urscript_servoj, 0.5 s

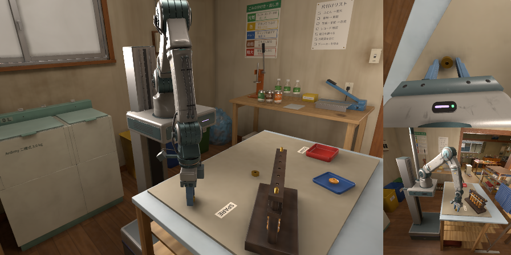R joints 32 48 0 115 -2 17 -70, 436 -237 26, 0 -1 -100, -65 76 0, 42. Torso joints 598. Base. Camera 901 -669 489, -68 66 -33, 70 71 -4
servoj([0.5650, 0.8381, 0.0075, 2.0131, -0.0416, 0.2908, -1.2281])
rq_move(158)
set_torso([0.598])
set_base([0.000, 0.000, 0.0000])

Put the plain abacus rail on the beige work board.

servoj([0.4330, 0.7010, -0.0704, 1.9645, 0.0859, 0.4800, -0.9501])
rq_move(149)
set_base([0.000, 0.000, -0.0004])
